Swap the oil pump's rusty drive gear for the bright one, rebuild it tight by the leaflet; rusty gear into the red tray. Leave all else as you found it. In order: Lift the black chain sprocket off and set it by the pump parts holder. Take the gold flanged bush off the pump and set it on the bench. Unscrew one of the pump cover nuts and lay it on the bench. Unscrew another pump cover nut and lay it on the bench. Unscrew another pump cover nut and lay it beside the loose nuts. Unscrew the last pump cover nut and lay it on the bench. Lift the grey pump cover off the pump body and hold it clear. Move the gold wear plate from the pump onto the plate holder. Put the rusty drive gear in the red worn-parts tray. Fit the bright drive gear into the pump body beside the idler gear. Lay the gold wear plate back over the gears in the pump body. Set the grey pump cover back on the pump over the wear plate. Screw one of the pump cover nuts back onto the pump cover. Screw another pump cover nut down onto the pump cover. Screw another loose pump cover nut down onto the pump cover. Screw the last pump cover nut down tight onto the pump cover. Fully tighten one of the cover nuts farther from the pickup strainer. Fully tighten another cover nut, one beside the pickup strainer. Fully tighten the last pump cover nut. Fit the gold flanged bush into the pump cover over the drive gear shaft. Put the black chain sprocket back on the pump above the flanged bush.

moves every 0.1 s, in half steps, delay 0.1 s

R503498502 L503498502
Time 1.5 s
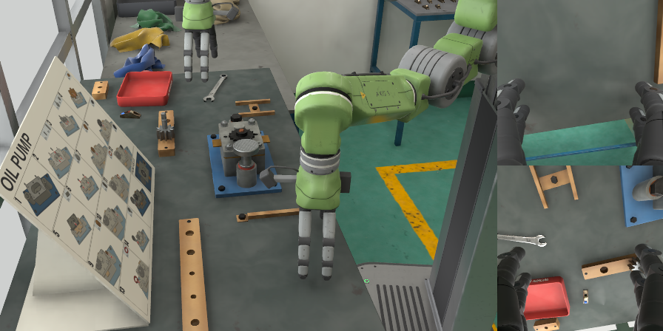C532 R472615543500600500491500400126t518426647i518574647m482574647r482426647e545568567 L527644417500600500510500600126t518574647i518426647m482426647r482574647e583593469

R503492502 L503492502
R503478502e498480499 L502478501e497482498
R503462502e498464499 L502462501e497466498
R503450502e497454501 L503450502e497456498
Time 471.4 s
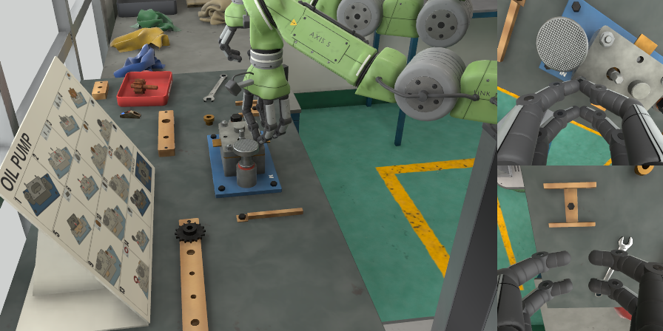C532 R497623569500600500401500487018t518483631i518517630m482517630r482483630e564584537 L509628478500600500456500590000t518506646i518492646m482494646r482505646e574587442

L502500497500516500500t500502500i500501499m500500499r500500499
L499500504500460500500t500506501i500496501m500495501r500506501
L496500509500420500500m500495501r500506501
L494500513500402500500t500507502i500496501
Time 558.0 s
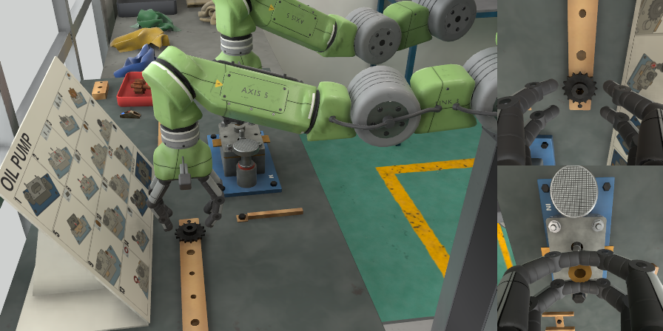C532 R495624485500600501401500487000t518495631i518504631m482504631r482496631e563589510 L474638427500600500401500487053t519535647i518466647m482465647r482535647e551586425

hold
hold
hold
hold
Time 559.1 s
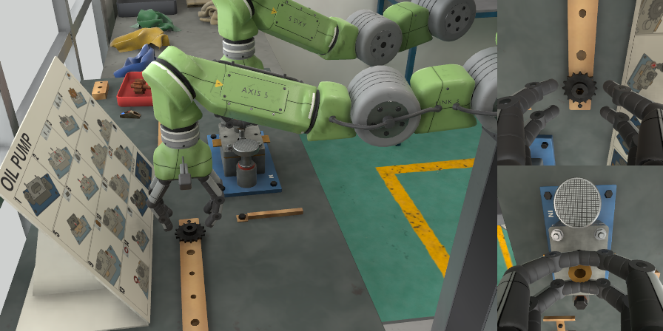C532 R496624483500600500401500487000t518495631i518504631m482504631r482496631e564589510 L474638427500600500401500487053t519535647i518466647m482465647r482535647e551586425

R503506502
R503506499e498502499
R503506499e500500500
R503508499e500500500
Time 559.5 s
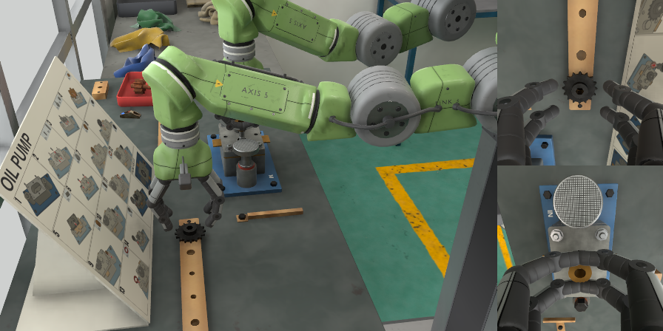C532 R496626484500600500401500487000t518495631i518504631m482504631r482496631e564590510 L474638427500600500401500487053t519535647i518466647m482465647r482535647e551586425

R503508502e500502500
R503508502e502500501
R503510499e502500501
R503512499e498504499
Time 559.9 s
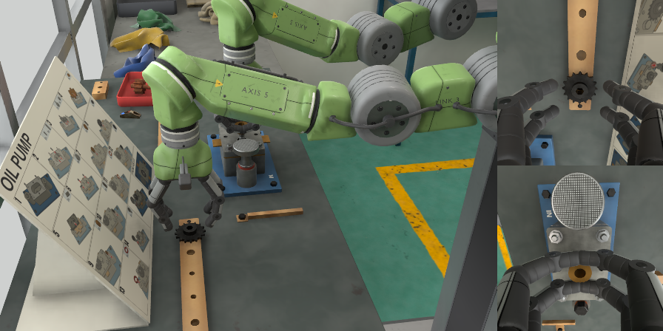C532 R496628484500600500401500487000t518495631i518504631m482504631r482496631e565590510 L474638427500600500401500487053t519535647i518466647m482465647r482535647e551586425

R502512501e500504500
R502510501e502502501 Le497500501
R503508499e498504499
R502508501e498508499
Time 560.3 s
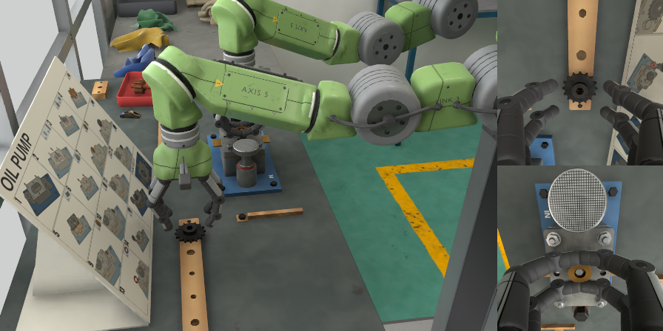C532 R496631484500600500401500487000t518495631i518504631m482504631r482496631e565591510 L474638427500600500401500487053t519535647i518466647m482465647r482535647e551586425

R499504502e494504498
R497500501e492500497
R499500497e494500498
R502500497e498500499
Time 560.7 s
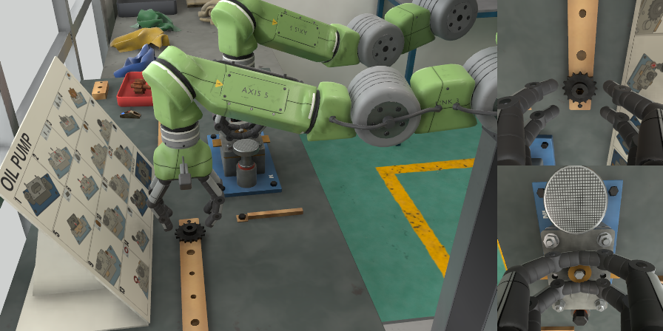C532 R496632484500600500401500487000t518495631i518503631m482504631r482496631e565592510 L474638427500600500401500487053t519535647i518466647m482465647r482535647e551586425

R505500496r500512492e501500498
R508500498e501502498
R509500501e502502501
R508500503r500511492e502502501
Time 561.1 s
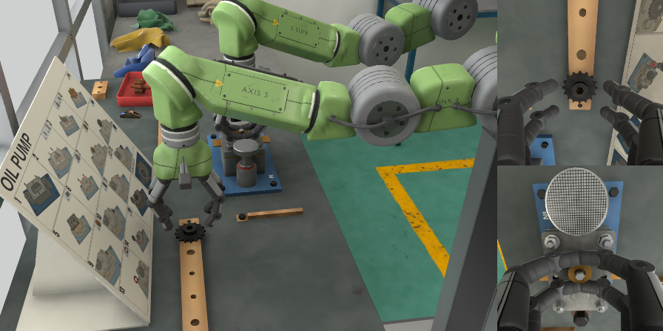C532 R496632483500600500401500487000t518495631i518504631m482504631r482496631e566592510 L474638427500600500401500487053t519535647i518466647m482465647r482535647e551586425

R504498505t500505496i500492494m500492494r500508494e499500502
R501500506500502500500i500492495m500492495e496500499
R498500503m500492494e493500500
R496500502i500492494m500491494r500509494e493500500
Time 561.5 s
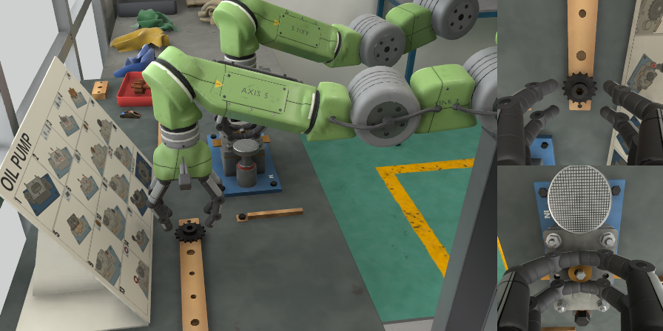C532 R496632484500600500401500487000t518495631i518504631m482504631r482496631e566592511 L474638427500600500401500487053t519535647i518466647m482465647r482535647e551586425

R497500501e492498497
R498500499t500506496i500491494m500490493r500510493
R501500498
R504502501t500507496i500490494r500511493
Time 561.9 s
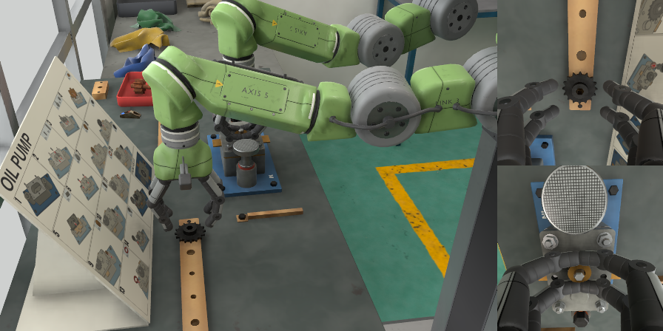C532 R496633484500600500401500488000t518495630i518503630m482504631r482496631e565592510 L474638427500600500401500487053t519535647i518466647m482465647r482535647e551586425

R504502501t500507495i500489493m500489492r500512492
R504502501r500511492
Rt500503497i500495495m500494495r500506495
Rt500494499i500505498m500505498r500495498
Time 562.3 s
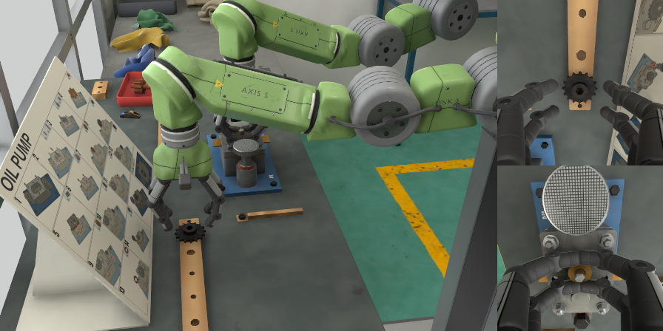C532 R496633484500600500401500487000t518495631i518503631m482504631r482496631e566592510 L474638427500600500401500487053t519535647i518466647m482465647r482535647e551586425

Rt500488501i500513500m500512500r500488500
Rt500488502i500513501m500513500r500487500
Rt500491501i500512502m500511502
Rt500497500i500505501
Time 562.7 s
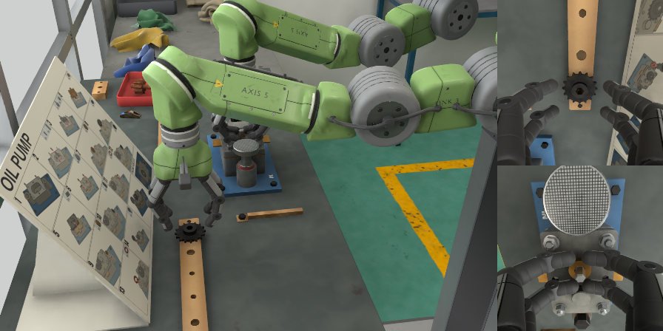C532 R496633484500600500401500487014t518485631i518514630m482514630r482486630e566592510 L474638427500600500401500487053t519535647i518466647m482465647r482535647e551586425

Rm500502500
hold
R503494499
R503488499
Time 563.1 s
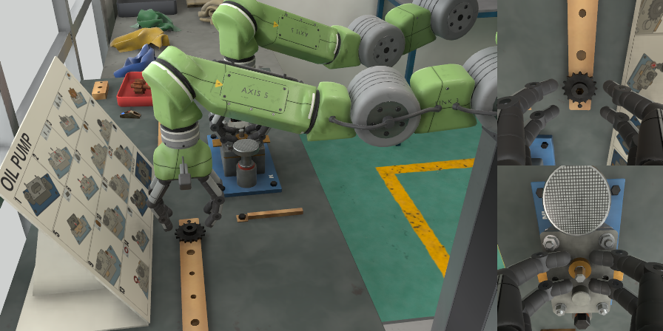C532 R496633484500600500401500487019t518483631i518517631m482517630r482483630e566592510 L474638427500600500401500487053t519535647i518466647m482465647r482535647e551586425

R502480501
R502474501
R502472501
R502476501
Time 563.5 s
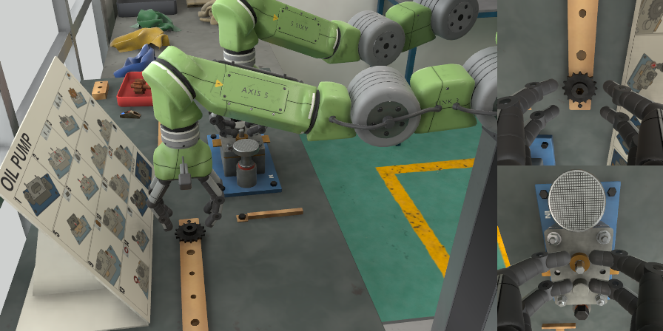C532 R496629484500600500401500487019t518483631i518517631m482517630r482483630e565590510 L474638427500600500401500487053t519535647i518466647m482465647r482535647e551586425

R503486499
R503494499
hold
hold
R500496510t500498499i500502499m500502500r500498500 L503506499
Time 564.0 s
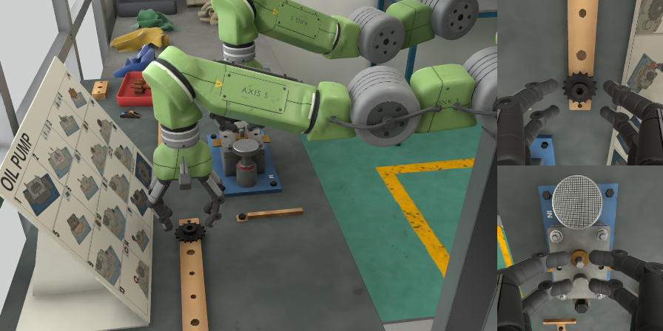C532 R496626484500600500401500487019t518483631i518517631m482517630r482483630e565588510 L474638427500600500401500487053t519535647i518466647m482465647r482535647e551586425

R499492523t500492500i500508500m500508500r500492500 L503516499
R498486542t500487501i500513500m500513500r500487500 L504524501
R497482561t500499500i500501500m500502500r500498500 L504528501
R498480578500498500500t500498500i500503500m500503500r500497500 L504528501
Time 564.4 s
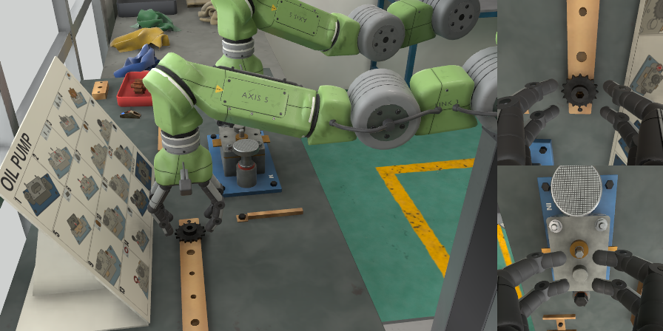C532 R495624490500600500401500487036t518474631i518526631m482525631r482475631e566586513 L474642427500600500401500487053t519535647i518466647m482465647r482535647e551588425

R501480588t500495500i500506500m500506500r500494500 L503520499t500496500i500503500m500503500r500497500
R505484593t500488505i500513507m500513507r500487507 L503512499t500491500i500509500m500508500r500492500
R507488594t500486512i500517515m500517515r500483515e508496527 Lt500487500i500513500m500512500r500488500
R508492595t500482514i500517514m500517514r500483514e504502527 Lt500488500i500513500m500512500r500488500
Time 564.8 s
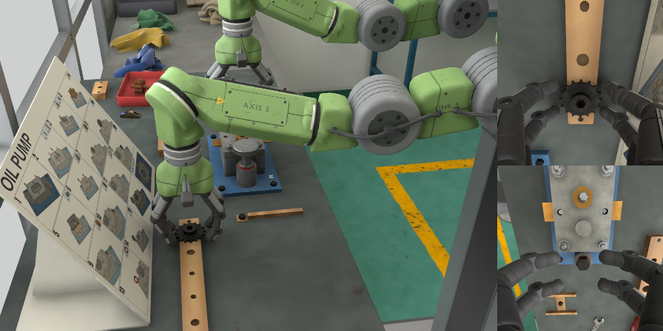C532 R495621506500600499401500486045t518469632i518530632m482530632r482470632e568584518 L474646427500600500401500487047t519531647i518468647m482468647r482532647e551590425

R508494595t500481510i500518509m500518509r500482509e500502524 Lt500497500i500506500m500505500r500495500
R507498594t500480504i500517503m500517503r500482503 Lt500495498i500506498m500504499r500495499
R505502595t500482501i500518501m500518501r500482501 Lt500488495i500516494m500514495r500486495
R504506594t500482500i500519500m500519500r500481500 Lt500481493i500525490m500523491r500476491
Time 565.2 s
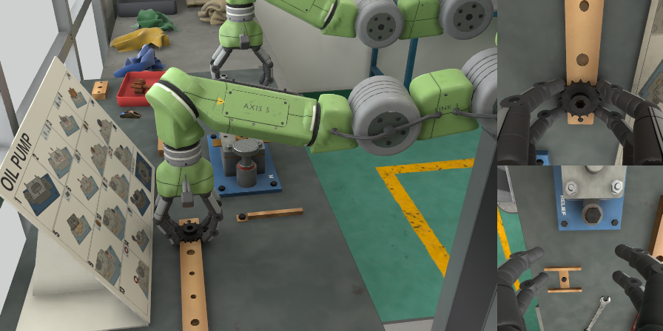C532 R496620529500600499401500486095t518444647i518555647m482555647r482444647e569584524 L474646427500600500401500487035t519526647i518474648m482474647r482526647e551590425

R505506593t500486501i500516500m500516500r500484500 Lt500479492i500527489m500525490r500474490
R505506593r500490500 Lt500480493m500524491
R507506594t501496500 Li500526490
R505504593
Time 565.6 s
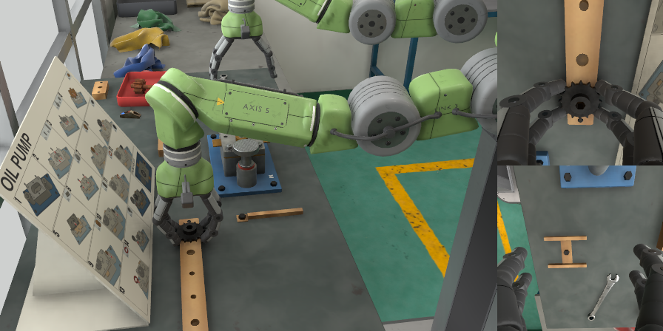C532 R497622549500600499401500486126t518427647i518574647m482574646r482426646e567584531 L474646427500600500401500487033t519525647i518476647m482476646r482525646e551590425

R505504585 Lt499486495i500518494m500516495r500483494
R504504573
R505502557
R504500529e494494513
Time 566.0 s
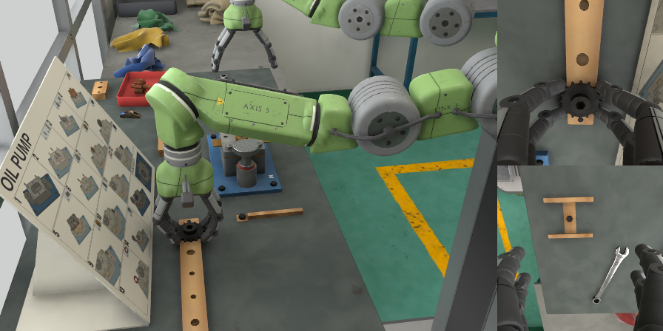C532 R497623567500600499401500486126t519426647i518574647m482574647r482426647e564584537 L474646427500600500401500487033t518525647i518476647m482476646r482525646e552590425

R503498509
Lt500484495i500520493m500518494r500480493
hold
R502498497 Lt500483495i500521493m500519494
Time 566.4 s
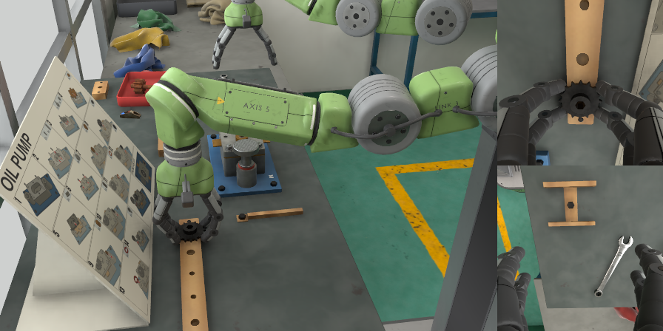C532 R497624569500600500401500487126t519426647i518574647m482574647r482426647e564583537 L474646427500600500401500487033t518525647i518475647m482476646r482525646e552590425

Li500522492r500479493
R502498497 Lm500520493
Li500523492m500521493r500478492
R502498497 Lt501482494
R502498497
Li500524491m500522492r500477492
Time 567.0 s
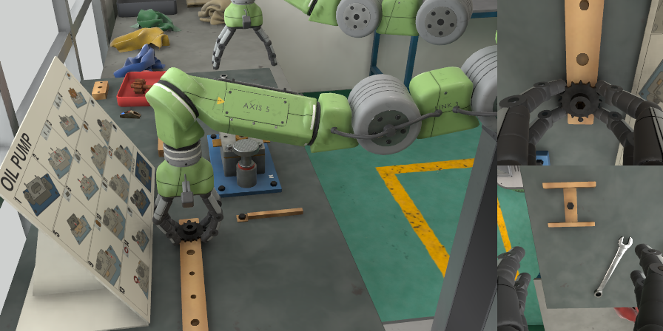C532 R497624569500600500401500487126t519426647i518574647m482574647r482426647e564584537 L474646427500600500401500487033t519525647i518476647m482476646r482525646e552590425

Lt500481494
L503494499
L504488498t499486496i500518494m500516495r500483495
L504474498
L503456499i500519494m500517495
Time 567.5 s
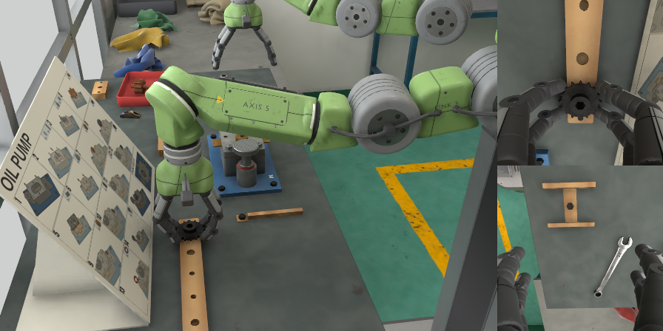C532 R497624569500600500401500487126t519426647i518574647m482574647r482426647e564584537 L474645427500600500401500487033t519525647i518475647m482475646r482525646e552589425

L504438505
L509428516t500484495i500521493m500520494r500480494
L516430530t500482493i500524491m500522492r500478492
L524442550501500498500t500480493i500526490m500524491r500475491
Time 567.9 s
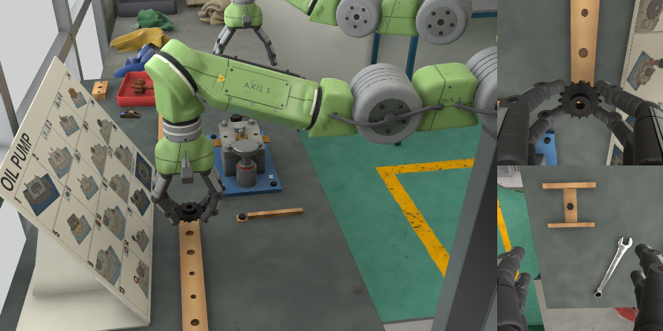C532 R497624569500600500401500487126t519426647i518574647m482574647r482426647e564584537 L475632429499600500401499487033t519525647i518475647m482475646r482525646e552583427

L531452569
L537464581t500481493m500525491r500476491
L540470587501502498500
L540476590
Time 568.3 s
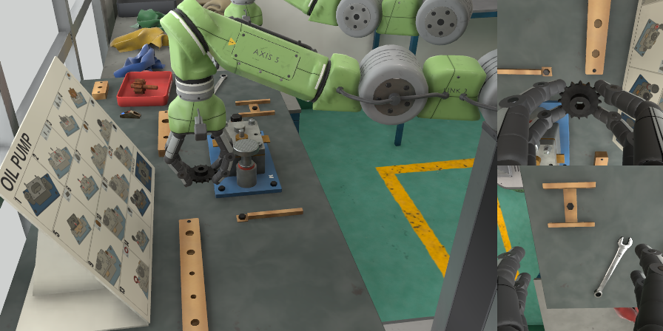C532 R497624569500600500401500487126t519426647i518574647m482574647r482426647e564584537 L481623444499600500401499487033t519524647i518475647m482475646r482524646e557579433

L539482592
L538490593501502498500
L536494592
L538498591
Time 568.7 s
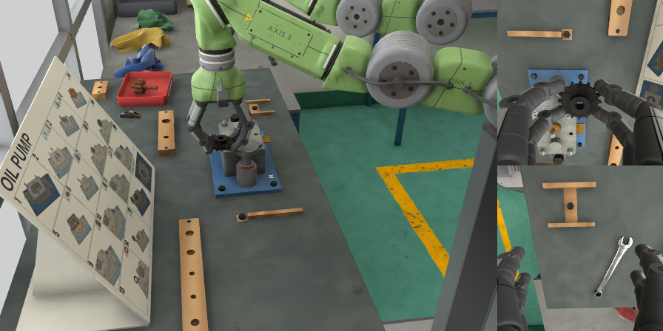C532 R497624569500600500401500487126t519426647i518574647m482574647r482426647e564584537 L489620464500600500401500489032t519524647i518475647m482475646r482524646e560576441

L535502584
L531510569
L522516549500502500500
L513518528
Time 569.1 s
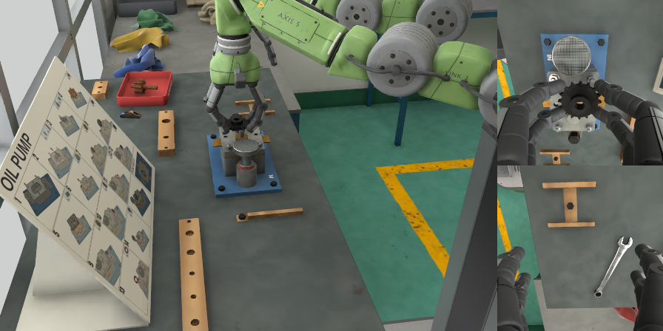C532 R497624569500600500401500487126t519426647i518574647m482574647r482426647e564584537 L495621481500600500401500489032t519524647i518475647m482475646r482524646e563577447

L507514512
L504508501
hold
L504498498
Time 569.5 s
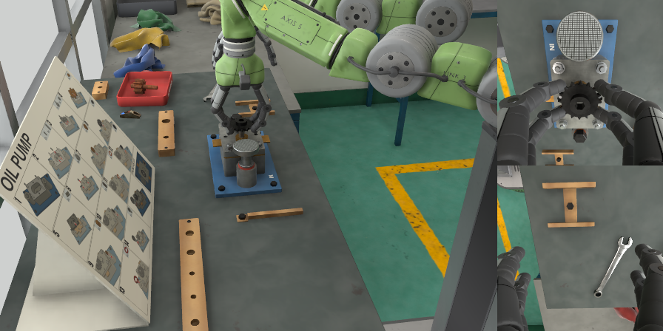C532 R497624569500600500401500487126t519426647i518574647m482574647r482426647e564584537 L496624484500600500401500490032t519524647i518475647m482475646r482524646e563578448

hold
hold
hold
L502502497500496500500
L502504494500492500500
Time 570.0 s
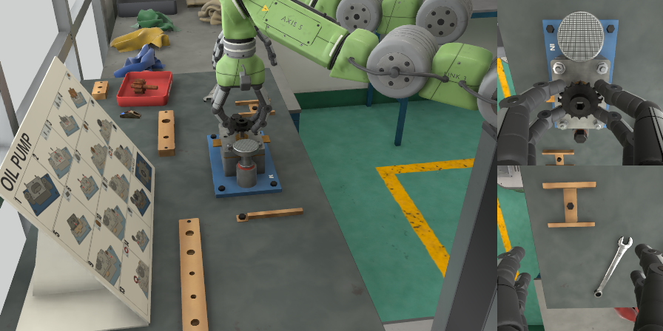C532 R497624569500600500401500487126t519426647i518574647m482574647r482426647e564584537 L496624484500600500401500489032t519524647i518475647m482475646r482524646e563578448

L502506494
L502506497
L504508498
L504508498
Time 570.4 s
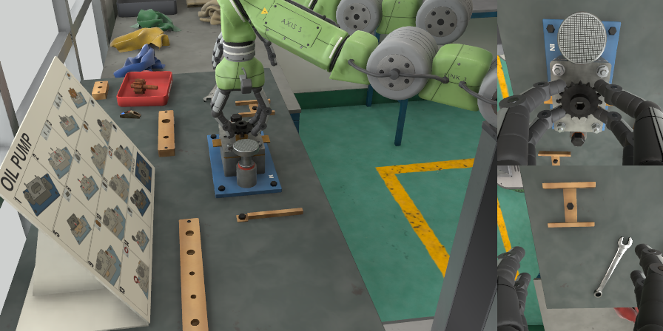C532 R497624569500600500401500487126t519426647i518574647m482574647r482426647e564584537 L496626483500600500401500486032t519524647i518475647m482475646r482524646e563579447

L503508499
L501506498
L502506497502500501500
L504508498
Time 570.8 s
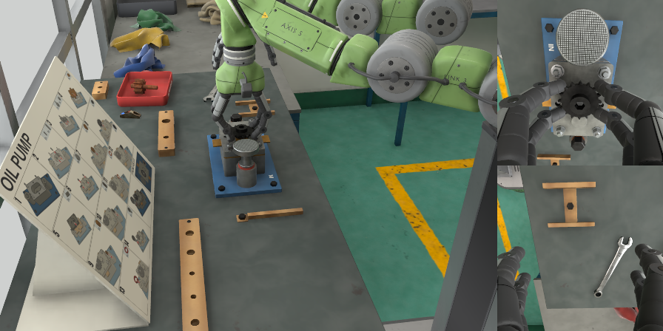C532 R497624569500600500401500487126t519426647i518574647m482574647r482426647e564584537 L496628483500600500401500486032t519524646i518475647m482475646r482524646e563580447

L504508498
L502506497
L502504497
hold
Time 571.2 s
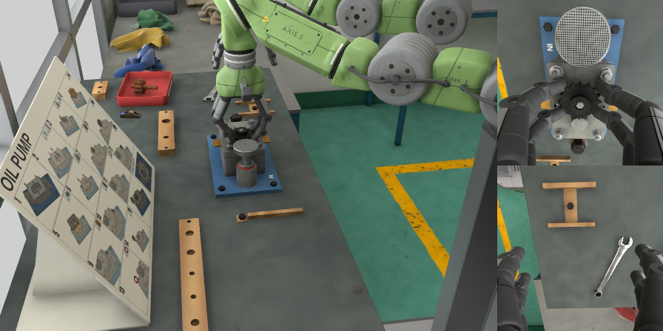C532 R497624569500600500401500487126t519426647i518574647m482574647r482426647e564584537 L496629483500600500401500486032t519524646i518475647m482475646r482524646e564581447

hold
Lt499491497i501514496m501513496r501488496
Lt500501500i500501500m500501500r500499500
Li500499500m500499500r500501500
Lt500501500i500499500m500499500r500501500
Lt500502500i500499500m500499500r500502500
Lt500503500i500498500m500498500r500502500
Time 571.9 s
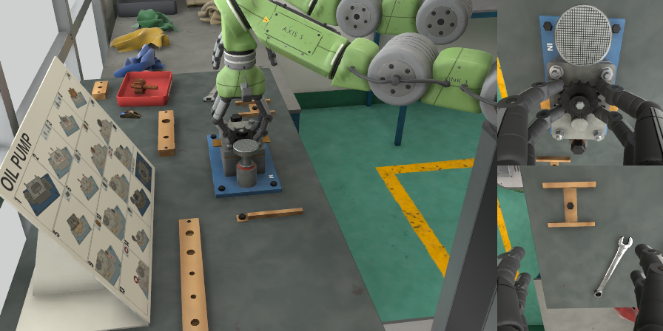C532 R497624569500600500401500487126t519426647i518574647m482574647r482426647e564584537 L496630483500600500401500486037t519525646i518472647m482472647r482527646e564581447

Lt500511500i500492500m500491500r500509500
Lt500513500i500491499m500490499r500508500
Lt500514501i500491499m500492500
Lt500509500i500497499m500498500
L501496498t500505500
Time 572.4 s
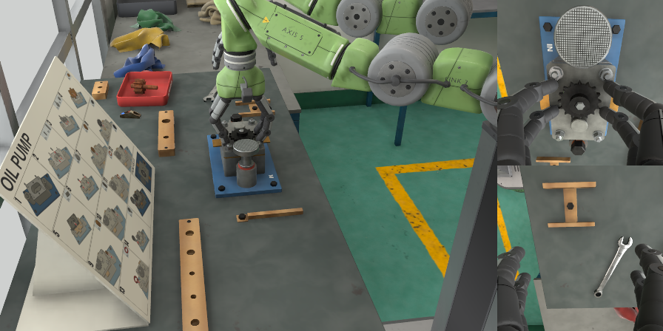C532 R497624569500600500401500487126t519426647i518574647m482574647r482426647e564584537 L496630483500600500401500486058t519538646i518464646m482463646r482534646e564581447

L503490499t500499500i500502500m500502500
L504478498t500495500
L506464494
L510452490t500505500i500492500m500492500r500509500
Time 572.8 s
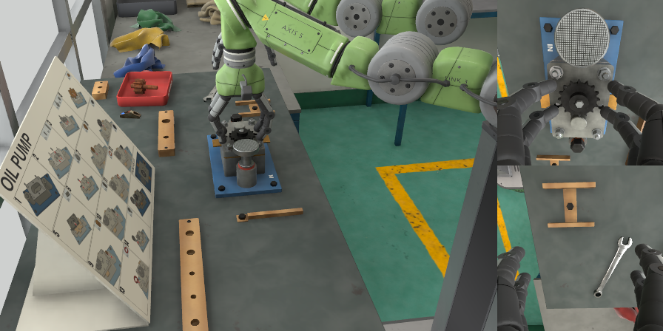C532 R497624569500600500401500487126t519426647i518574647m482574647r482426647e564584537 L496628483500600500401500486058t519539646i518465646m482465647r482535646e564580447

L513442485t500513500i500486500m500486500r500515500
L515442481t500516500i500483500m500483500r500517500
L517448478i500488500
L515464481
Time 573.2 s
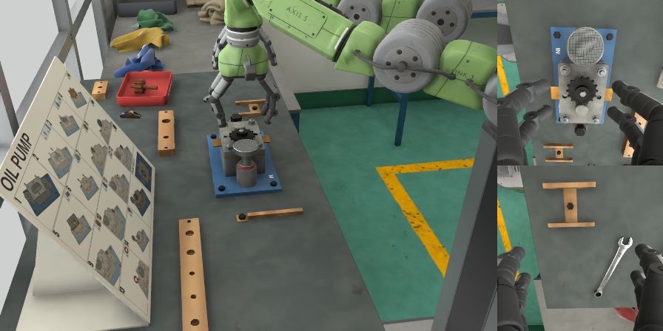C532 R497624569500600500401500487126t519426647i518574647m482574647r482426647e564584537 L499615480499600501401499486083t519550647i518451646m482451647r482549647e566573445

L507482490
hold
hold
hold
